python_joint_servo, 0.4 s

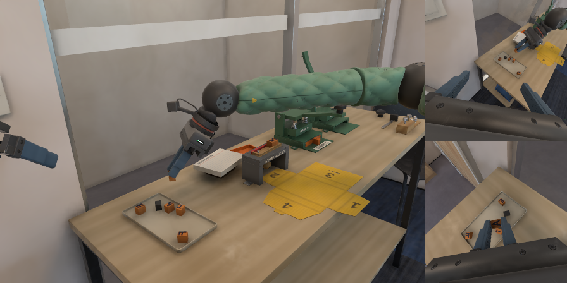R joints 95 35 -91 107 -84 53 0, 770 64 126, 17 58 -80, 95 -32 -3, 21. L joints 38 57 4 131 -92 91 6, 614 364 300, 59 -50 -63, -67 -74 -4, 110. Torso joints 501. Camera 99 313 478, 82 -44 -37, -49 -87 -4
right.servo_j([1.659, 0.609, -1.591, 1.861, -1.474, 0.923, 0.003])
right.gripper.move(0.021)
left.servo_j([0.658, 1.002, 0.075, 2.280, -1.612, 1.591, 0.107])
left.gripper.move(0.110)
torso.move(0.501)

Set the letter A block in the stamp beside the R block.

right.servo_j([1.758, 0.669, -1.659, 1.987, -1.829, 1.001, 0.783])
right.gripper.move(0.000)
left.servo_j([0.656, 1.002, 0.076, 2.279, -1.613, 1.591, 0.106])
